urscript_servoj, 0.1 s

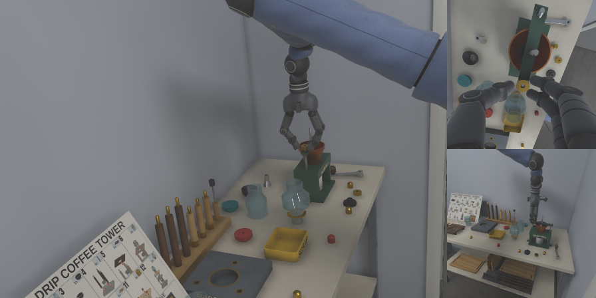R joints 118 20 103 104 61 20 -24, 423 -847 990, -1 0 -100, -98 22 1, 25, tips 0 -25 176, 15 25 178, -15 21 178. Torso joints 685. Base. Camera 506 687 1620, 11 -92 -37, -99 -6 -13
servoj([2.0634, 0.3464, 1.7951, 1.8160, 1.0644, 0.3572, -0.4128])
rq_move(212)
set_thumb([0.000, -0.025, 0.176])
set_index([0.015, 0.025, 0.178])
set_middle([-0.015, 0.021, 0.178])
set_torso([0.685])
set_base([0.000, 0.000, 0.0000])

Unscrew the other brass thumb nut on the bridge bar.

servoj([2.1189, 0.3549, 1.8356, 1.8272, 0.9782, 0.3800, 0.0036])
rq_move(210)
set_thumb([0.000, -0.026, 0.176])
set_index([0.015, 0.024, 0.178])
set_middle([-0.015, 0.024, 0.178])
set_base([0.000, 0.000, -0.0001])
